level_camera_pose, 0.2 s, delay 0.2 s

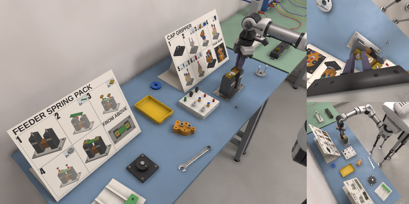R 419 719 1009, 0 100 0, 9 0 -100, 20. Base. Camera 1736, 0 69 72, 100 0 0
R605680502500600500509500400020 B500500500

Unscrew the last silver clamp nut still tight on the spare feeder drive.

R605680502500600500511500401000
